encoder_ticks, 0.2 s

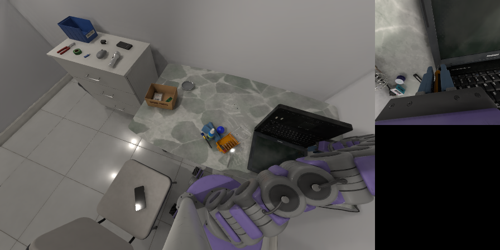R joints 17 21 14 14 -3 17 -54, 600 -347 61, 22 4 -98, -20 98 -1, 19. Torso joints 18. Base. Camera 26 172 796, 38 24 -89, 54 -84 0
2246,2284,2213,2209,2009,2239,1434,19,18,0,0,2048

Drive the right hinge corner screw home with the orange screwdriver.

2245,2285,2213,2209,2009,2238,1439,0,18,0,0,2048
